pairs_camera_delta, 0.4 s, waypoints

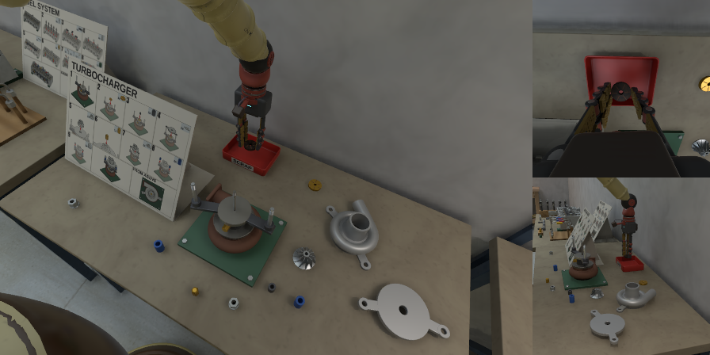R -48 -114 850, -9 63 78, 91 36 -19, 40. Base. Camera 672, 9 -62 -78

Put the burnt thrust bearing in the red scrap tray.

position x=+0 y=+0 z=+3 rotation rx=+0.1 ry=+2.0 rz=+2.3 grip=-9 | base forward=+1 left=-1 turn_left=+0.0
